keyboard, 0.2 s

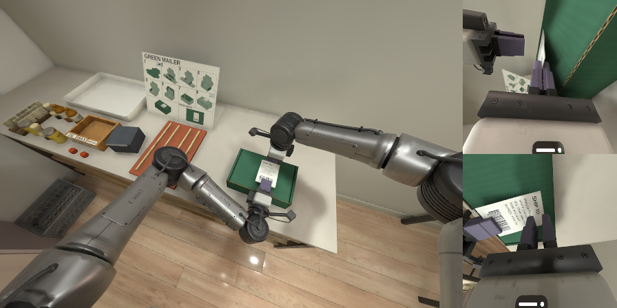R 162 514 304, 1 100 2, 36 -2 93, 12. L 129 547 211, 36 17 92, -6 99 -16, 0. Base. Head 18 58. Camera 1467, 0 85 53, 100 0 0

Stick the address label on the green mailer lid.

R> a2 f15 s7 L> x1
